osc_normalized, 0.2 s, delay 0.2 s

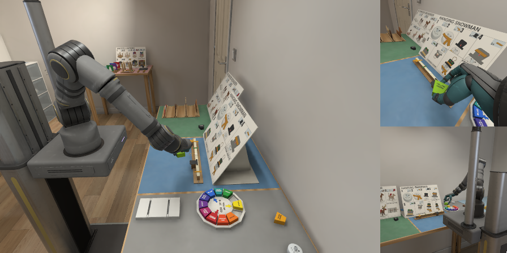R 446 -24 916, -23 46 -86, 90 44 -1, 16, tips 13 19 104, 13 57 105, 5 38 53. Base. Camera 484 -692 1386, 0 88 -47, 100 -2 -2

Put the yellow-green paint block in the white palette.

[0.000, 0.000, 0.000, 0.000, 0.000, 0.000, 0.97, 0.000, 0.000, 0.000, 0.000, 0.000, 0.000, 0.000, 0.000, 0.000, 0.000, 0.000, 0.000]
